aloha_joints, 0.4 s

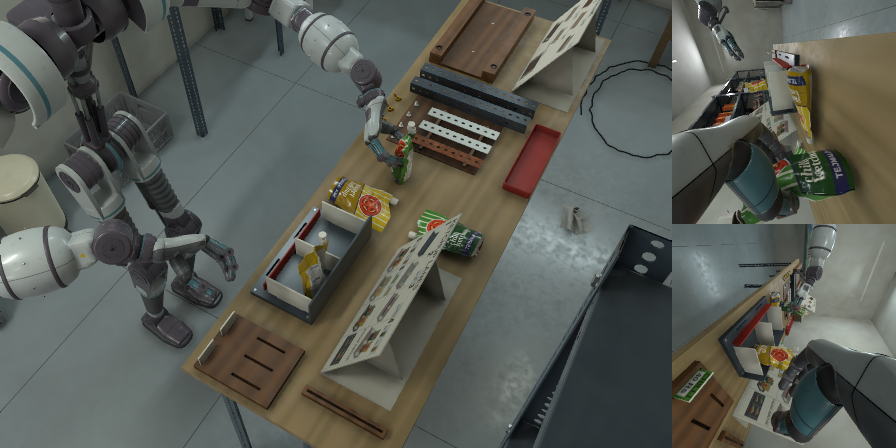R joints 16 70 -26 132 33 -29 -35, 576 -265 197, 84 -14 -52, 17 99 1, 34, tips 21 31 153, 30 85 154, 5 85 154. L joints 27 61 -33 93 123 -25 -136, 726 391 89, 89 -3 -46, 0 100 -6, 49, tips 22 -23 154, 30 -93 155, 6 -91 155. Torso joints 564. Base. Camera 1216 -812 1499, -30 51 -81, 87 50 -1
[0.479, 1.064, -0.578, 1.622, 2.145, -0.441, -2.382, 0.41, 0.022, -0.023, 0.154, 0.030, -0.093, 0.155, 0.006, -0.091, 0.155, 0.272, 1.230, -0.452, 2.311, 0.574, -0.514, -0.607, 0.29, 0.021, 0.031, 0.153, 0.030, 0.085, 0.154, 0.005, 0.085, 0.154, 0.564, 0.000, 0.000, 0.000]

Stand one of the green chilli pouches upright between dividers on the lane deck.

[0.331, 1.061, -0.453, 1.681, 2.213, -0.414, -2.509, 0.28, 0.021, -0.031, 0.153, 0.030, -0.089, 0.155, 0.006, -0.087, 0.154, 0.271, 1.229, -0.449, 2.314, 0.570, -0.518, -0.604, 0.29, 0.021, 0.030, 0.153, 0.030, 0.085, 0.155, 0.005, 0.085, 0.154, 0.563, 0.000, 0.000, 0.000]
